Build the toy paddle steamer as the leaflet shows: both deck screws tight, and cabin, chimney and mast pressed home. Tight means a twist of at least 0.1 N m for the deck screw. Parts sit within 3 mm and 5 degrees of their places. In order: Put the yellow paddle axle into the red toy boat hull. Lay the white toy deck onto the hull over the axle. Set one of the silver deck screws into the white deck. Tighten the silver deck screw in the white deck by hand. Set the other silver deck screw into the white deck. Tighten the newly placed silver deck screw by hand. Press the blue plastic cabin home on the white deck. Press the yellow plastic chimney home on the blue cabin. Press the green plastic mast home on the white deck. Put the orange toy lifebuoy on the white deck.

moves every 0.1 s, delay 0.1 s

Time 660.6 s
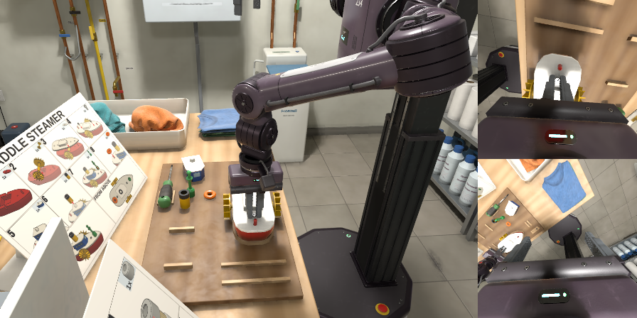C533 R507548524500600500547500588110e563476579 L509637403500600500400500497009e565535367

L501499501500519500500
hold
hold
L501499501500500500514
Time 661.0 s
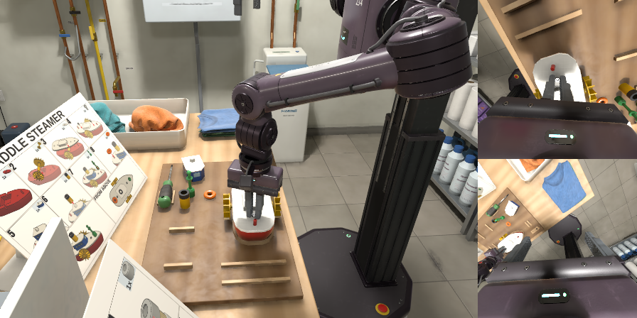C533 R507548524500600500547500588110e563476579 L509637403500600500406500533009e565535367

L501499501500500500506
hold
hold
hold
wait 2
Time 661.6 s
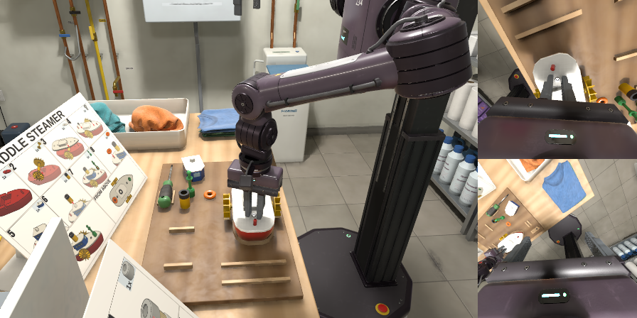C533 R507548524500600500547500588110e563476579 L509637403500600500406500533015e565535367

hold
L501498501500496500500
L501493501500476500500
L501488501499454500500
L501490500499444500500e500499500
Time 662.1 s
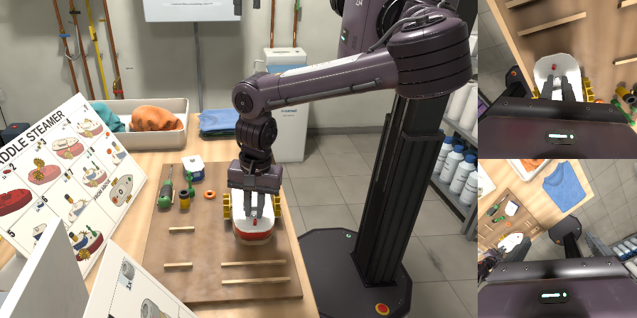C533 R507548524500600500547500588110e563476579 L509636403500600500402500518015e566535367

L501495500500443500500
L501498501500442500500
L502499501500442500500
L502499501500442500500
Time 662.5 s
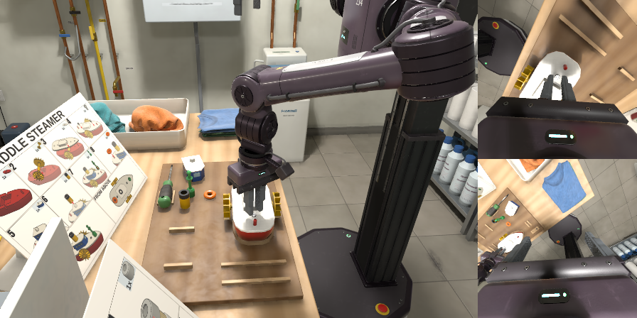C533 R507548524500600500547500588110e563476579 L509633403500600500416500446015e567536366

L501499501500443500500e498500501
L500499501499443500500
L500499501499442500500
L501500501500442500500
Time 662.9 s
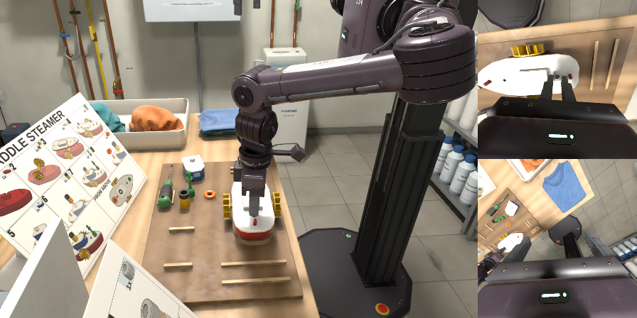C533 R507547524500600500547500588110e562475579 L509633403500600500499500400015e567537366

L501499500500442501500
L501499501500443500500
Re498501498 L501499501500443500500e497500501
L501500501500442500500
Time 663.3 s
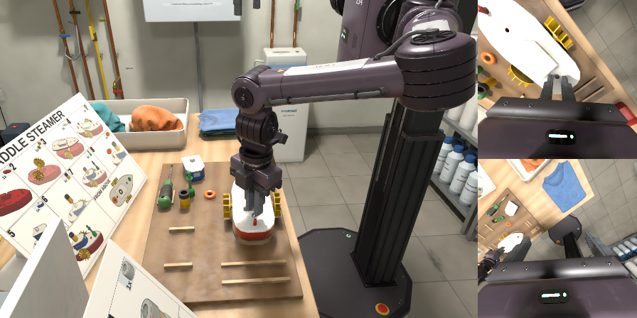C533 R507548524500600500547500588110e562475579 L510633403500600500569500428015e568539366

L501502501500442500500
L501506501500443500500
L501507501500447500500
L501505501500467500500
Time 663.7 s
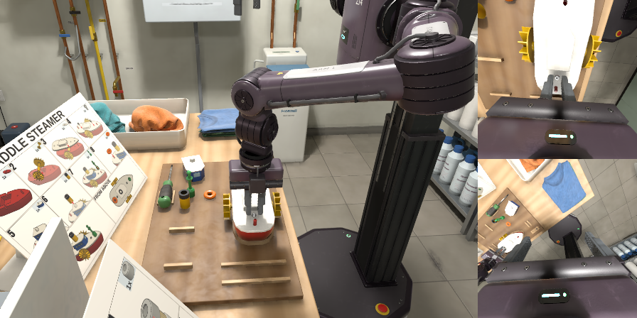C533 R507548524500600500547500588110e562476579 L510635403500600500599500517015e568541366

L501502501500488500500
hold
hold
L501499501500501500484
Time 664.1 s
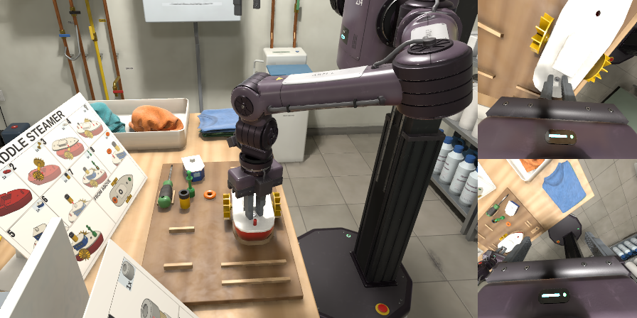C533 R507548524500600500547500588110e562476579 L509636403500600501589500546015e568542366

hold
hold
hold
hold
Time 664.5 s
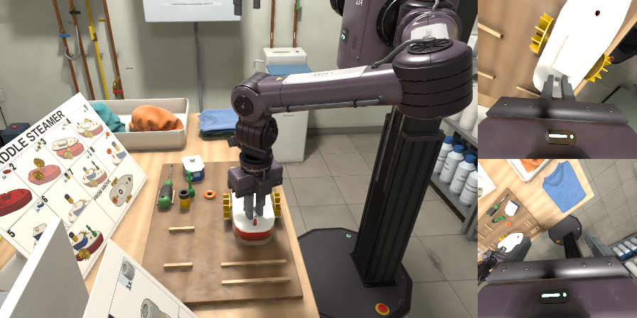C533 R507548524500600500547500588110e562476579 L509636403500600501589500545010e568542366

hold
L501499502499503500500
L501499502499521500500e496496501
L501499501500541500500
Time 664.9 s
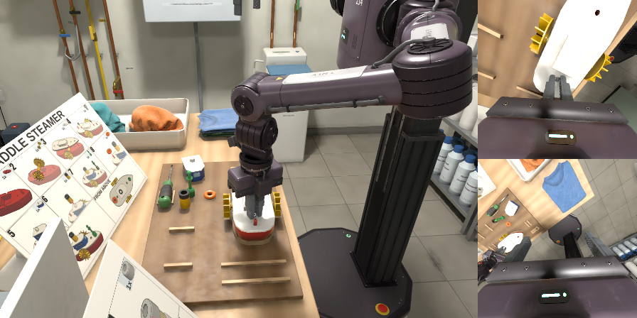C533 R507548524500600500547500588110e562476579 L510636403500600501590500545009e568542366

L501499501500550500500
L501499501500552500500
L501499501500552500500e497495500
L501499501500552500500
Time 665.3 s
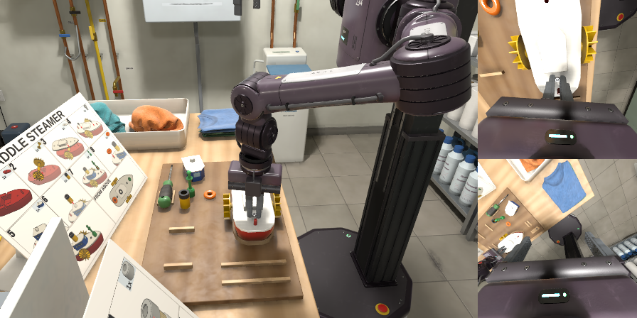C533 R507548524500600500547500588110e563476579 L510636403500600500597500475009e567541366

L501499501500552500500
L501499501500552500500
L501499500500551500500e497496502
L501499500500551500500
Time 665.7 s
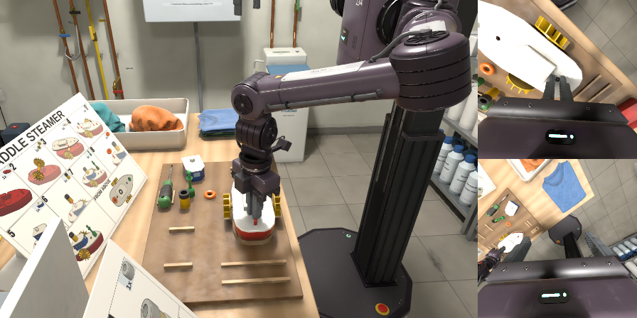C533 R507548524500600500547500588110e563476579 L510637403500600500551500414009e567539366

L501499500500552500500
L501499501500552500500
L501499501500552500500e497495501
L501499501500552500500
